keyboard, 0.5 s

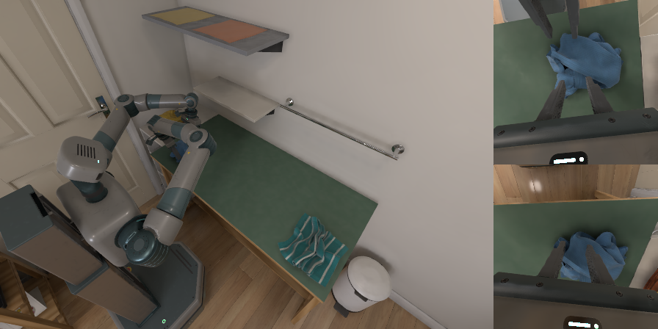R -400 918 936, 15 98 16, -62 -4 78, 45. L -333 895 1034, -15 97 -17, -75 0 67, 45. Base. Camera 995, 1 73 68, 100 -2 0

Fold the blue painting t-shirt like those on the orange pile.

R> f12
